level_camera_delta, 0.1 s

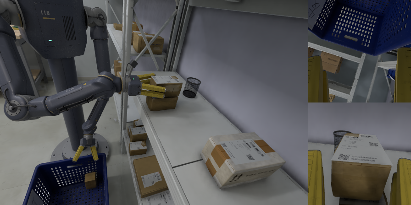R 72 293 582, 94 3 33, 33 0 -94, 110. L -331 946 563, 14 57 -81, 83 38 40, 110. Camera 1395, 9 56 82, 99 -15 0

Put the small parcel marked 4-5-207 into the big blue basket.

R492500497500500500500 L500470499485489497500
